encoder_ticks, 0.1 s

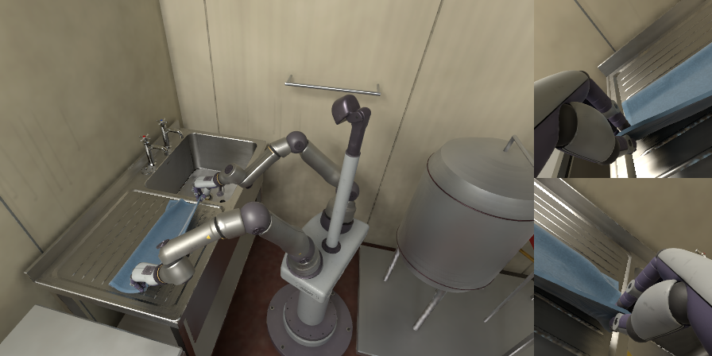R joints -46 52 93 -103 29 108, 557 248 969, 27 12 -96, 88 36 30, 0, tips 16 43 138, 23 56 138, 5 55 138, -12 53 134. L joints 52 11 91 47 23 -74, 388 667 965, 26 11 -96, -89 -37 -28, 0, tips 17 -44 137, 23 -57 139, 6 -55 137, -12 -53 134. Camera -304 881 1953, 46 -62 -64, -80 -60 1
1529,2644,3103,876,2375,3280,0,16,43,138,23,56,138,5,55,138,-12,53,134,2639,2173,3088,2584,2305,1204,0,17,-44,137,23,-57,139,6,-55,137,-12,-53,134

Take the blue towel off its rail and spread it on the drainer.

1512,2631,3148,976,2375,3214,0,20,76,123,21,36,129,5,46,133,-12,54,134,2646,2163,3134,2498,2307,1267,0,20,-75,123,21,-38,130,5,-48,133,-12,-53,134
